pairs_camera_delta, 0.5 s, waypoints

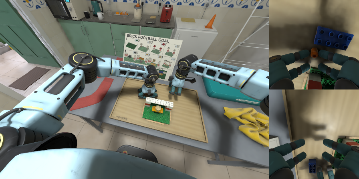R 255 7 607, 0 61 79, -20 78 -60, 38, tips 19 -27 111, 19 27 112, -19 27 112, -19 -27 112. L 87 52 643, 0 61 79, 100 0 0, 18, tips 18 17 109, 19 -18 109, -19 -17 109, -19 17 109. Base. Camera 549, 0 -61 -79

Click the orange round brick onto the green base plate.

R: position x=+0 y=+0 z=+0 grip=-1 thumb thumb_x=+0 thumb_y=+0 thumb_z=+0 index index_x=+0 index_y=+0 index_z=-1 middle middle_x=+0 middle_y=+0 middle_z=-1 ring ring_x=+0 ring_y=+1 ring_z=-1 | L: position x=+0 y=-1 z=-2 rotation rx=-0.1 ry=+0.2 rz=-0.2 grip=-4 thumb thumb_x=+0 thumb_y=-2 thumb_z=+0 index index_x=+0 index_y=+2 index_z=+0 middle middle_x=+0 middle_y=+9 middle_z=+0 ring ring_x=+0 ring_y=-9 ring_z=+0 | base forward=+0 left=+0 turn_left=+0.0
